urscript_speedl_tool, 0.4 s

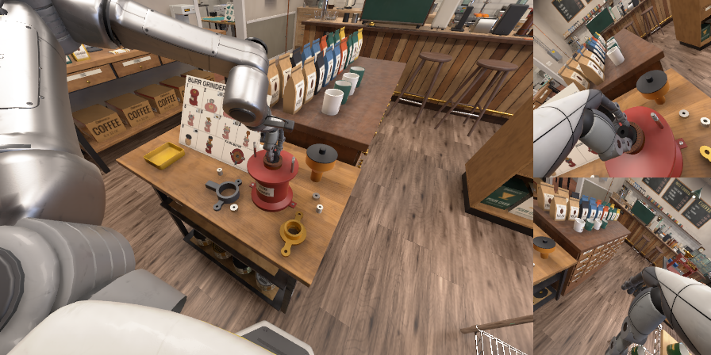R 500 102 76, 0 100 0, 42 0 91, 104, tips 9 -10 133, 25 112 135, 7 113 135, -11 113 131. L 18 356 447, 0 100 -1, -37 -1 -93, 16, tips 16 -35 134, 26 -67 135, 6 -67 135, -11 -44 63. Base. Head 25 45. Camera 546, 0 71 70, 100 0 0

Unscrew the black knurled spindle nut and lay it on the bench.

speedl(in_tool([-0.001, 0.000, 0.000, 0.00, 0.00, 0.00]), a=5) # right
rq_move(0) # right
set_thumb([0.000, 0.000, 0.000]) # right
set_index([0.000, 0.000, 0.000]) # right
set_middle([0.000, 0.000, 0.000]) # right
set_ring([0.000, 0.000, 0.000]) # right
speedl(in_tool([0.005, -0.002, -0.001, -0.01, 0.03, -2.17]), a=5) # left
rq_move(253) # left
set_thumb([0.000, -0.008, -0.005]) # left
set_index([0.001, 0.003, 0.000]) # left
set_middle([0.000, 0.005, -0.003]) # left
set_ring([0.000, -0.003, -0.005]) # left
set_base([0.000, 0.000, 0.000])
set_head([0.00, 0.00])
